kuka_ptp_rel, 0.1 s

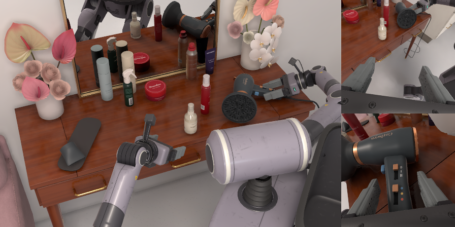R joints 76 120 -105 61 -2 78 -95, 204 -701 32, 85 34 -41, 30 -94 -17, 70. L joints 100 21 -64 100 -64 62 -11, 351 -83 252, -9 -82 -57, -99 11 -1, 83. Torso joints 150. Camera -62 767 1242, 31 -67 -68, -91 -41 -1

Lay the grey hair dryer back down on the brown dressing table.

L: GRIP(94.0)
